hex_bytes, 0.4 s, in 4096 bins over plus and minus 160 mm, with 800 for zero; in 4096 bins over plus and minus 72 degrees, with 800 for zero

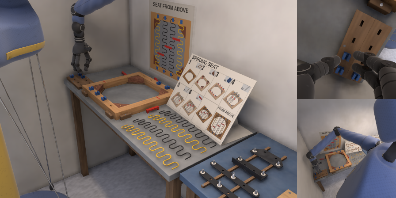R -415 619 1659, 0 100 -1, -57 0 -82, 26, tips 0 -25 176, 15 23 178, -15 23 178. Base. Camera 696, 0 45 89, 100 0 0

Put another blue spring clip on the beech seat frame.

8097FE84A800800800D3F800800800800800800800800800800800800
